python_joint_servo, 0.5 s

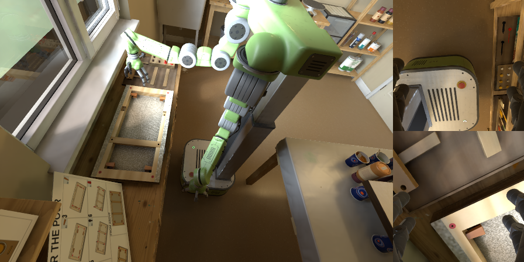R joints 4 11 58 34 134 129 -25, 585 -230 860, -1 1 -100, -90 43 1, 118, tips 19 -67 147, 18 67 147, -18 67 147, -18 -67 147. L joints 66 -28 6 93 156 84 -97, 148 348 572, 0 0 -100, 99 -11 0, 126, tips 18 74 147, 18 -74 147, -18 -74 147, -18 74 147. Torso joints 689. Base. Camera 276 654 1636, -9 -57 -82, -99 -5 14
right.servo_j([0.069, 0.190, 1.009, 0.588, 2.340, 2.253, -0.431])
right.gripper.move(0.118)
right.move_thumb(0.019, -0.067, 0.147)
right.move_index(0.018, 0.067, 0.147)
right.move_middle(-0.018, 0.067, 0.147)
right.move_ring(-0.018, -0.067, 0.147)
left.servo_j([1.153, -0.497, 0.102, 1.629, 2.720, 1.462, -1.688])
left.gripper.move(0.126)
left.move_thumb(0.018, 0.074, 0.147)
left.move_index(0.018, -0.074, 0.147)
left.move_middle(-0.018, -0.074, 0.147)
left.move_ring(-0.018, 0.074, 0.147)
torso.move(0.689)
base.move(0.000, 0.000, 0.000)

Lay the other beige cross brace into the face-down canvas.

right.servo_j([0.279, 0.437, 0.854, 0.393, 2.435, 2.080, -0.855])
right.gripper.move(0.117)
right.move_thumb(0.019, -0.067, 0.146)
left.servo_j([1.153, -0.500, 0.105, 1.635, 2.718, 1.468, -1.690])
torso.move(0.687)
